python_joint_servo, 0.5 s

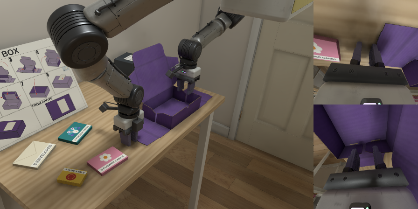R joints 39 27 -97 107 36 -78 1, 277 -62 869, 0 0 -100, 100 -2 0, 36. L joints 49 51 -117 103 38 -47 80, 279 292 813, 0 0 -100, -2 -100 0, 23. Torso joints 707. Base. Camera -238 873 1408, 50 -71 -51, -80 -60 5
right.servo_j([0.682, 0.470, -1.699, 1.876, 0.632, -1.370, 0.015])
right.gripper.move(0.036)
left.servo_j([0.862, 0.886, -2.046, 1.799, 0.655, -0.824, 1.400])
left.gripper.move(0.023)
torso.move(0.707)
base.move(0.000, 0.000, 0.000)

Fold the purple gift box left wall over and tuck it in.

right.servo_j([0.679, 0.470, -1.700, 1.864, 0.639, -1.360, 0.007])
right.gripper.move(0.037)
left.servo_j([0.927, 0.978, -2.111, 1.806, 0.888, -0.433, 1.164])
left.gripper.move(0.024)
